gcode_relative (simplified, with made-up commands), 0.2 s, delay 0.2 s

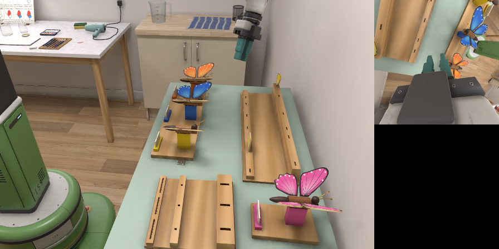R 799 173 202, -25 -33 -91, -81 -45 38, 20. Base. Camera 630 -910 638, -2 83 -56, 100 2 -2

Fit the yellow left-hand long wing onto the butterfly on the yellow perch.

G91 G1 X28.5 Y5.5 Z-2.6 A3.2 B-3.6 C-6.7 S19.7
